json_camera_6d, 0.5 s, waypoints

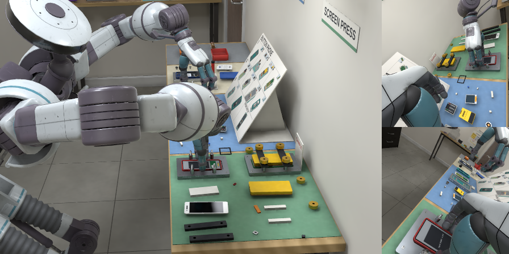R 33 103 1580, 2 89 45, -5 -45 89, 46, tips 22 24 153, 29 91 154, 6 91 154. L 15 -143 1785, 2 89 45, -74 -29 61, 69, tips 21 -13 153, 30 -103 155, 6 -103 154. Camera 838, -2 -89 -45
{"right": {"position": [0.033, 0.103, 1.580], "rotation": [-0.998, 0.044, -0.037, -0.053, -0.449, 0.892], "gripper": 0.046, "thumb": [0.022, 0.024, 0.153], "index": [0.029, 0.091, 0.154], "middle": [0.006, 0.091, 0.154]}, "left": {"position": [0.015, -0.143, 1.785], "rotation": [-0.672, 0.342, -0.657, -0.740, -0.291, 0.606], "gripper": 0.069, "thumb": [0.021, -0.013, 0.153], "index": [0.030, -0.103, 0.155], "middle": [0.006, -0.103, 0.154]}}

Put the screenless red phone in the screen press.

{"right": {"position": [0.038, 0.104, 1.581], "rotation": [-0.998, 0.043, -0.037, -0.053, -0.449, 0.892], "gripper": 0.059, "thumb": [0.022, 0.018, 0.154], "index": [0.030, 0.099, 0.155], "middle": [0.006, 0.099, 0.155]}, "left": {"position": [0.015, -0.143, 1.785], "rotation": [-0.672, 0.342, -0.657, -0.740, -0.292, 0.606], "gripper": 0.070, "thumb": [0.021, -0.013, 0.153], "index": [0.030, -0.104, 0.155], "middle": [0.006, -0.103, 0.154]}}
